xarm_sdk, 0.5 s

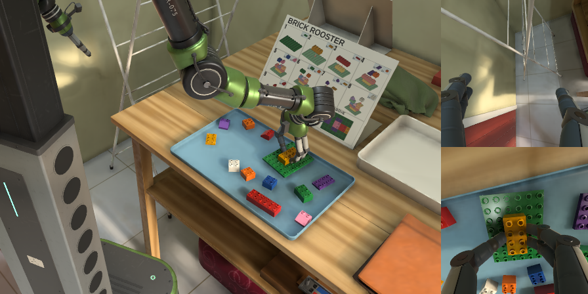R 371 -518 41, 0 0 -100, -50 -87 0, 25, tips 0 -19 144, 12 23 146, -12 23 146. L 488 280 194, 66 10 -74, -42 -78 -47, 126, tips 0 75 145, 12 -74 147, -12 -74 147. Base. Camera -657 -661 951, 71 25 -66, 36 -93 4
right.set_servo_cartesian([370.9, -517.9, 40.9, 180.0, 0.0, -30.0])
right.set_gripper_position(169)
right.move_thumb(0.0, -19.0, 144.3)
right.move_index(11.5, 23.2, 146.2)
right.move_middle(-11.5, 23.2, 146.5)
left.set_servo_cartesian([487.6, 280.1, 193.6, -147.6, -28.2, -45.0])
left.set_gripper_position(850)
left.move_thumb(0.0, 75.2, 145.4)
left.move_index(11.5, -74.1, 146.5)
left.move_middle(-11.5, -74.1, 146.5)
base.move(0.0, 0.0, 0.0)

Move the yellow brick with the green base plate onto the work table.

right.set_servo_cartesian([391.1, -442.7, 70.9, 179.9, 0.1, -30.9])
right.set_gripper_position(69)
right.move_thumb(0.0, 7.0, 132.3)
right.move_index(11.5, 0.2, 137.3)
right.move_middle(-11.5, 0.6, 137.9)
left.set_servo_cartesian([487.5, 280.2, 193.6, -147.6, -28.2, -45.0])
base.move(0.1, -0.2, 0.0)
